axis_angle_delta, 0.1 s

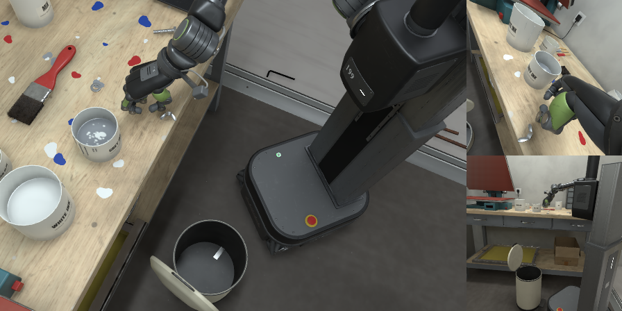R 577 -110 930, 1 12 -99, 97 -26 -2, 6, tips 18 35 97, 21 64 97, 6 50 66, -12 47 60, -26 44 55. Camera 674 350 1736, -26 -34 -90, -91 39 12

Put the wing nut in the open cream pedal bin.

position: -0.5 -0.1 0.0; rotation: -0.49 -0.18 0.85 9.4; gripper: 2.3; thumb: 0.0 -1.0 0.1; index: -0.2 1.2 0.0; middle: 0.0 0.0 0.5; ring: 0.0 -0.1 0.3; little: 0.0 0.0 0.1
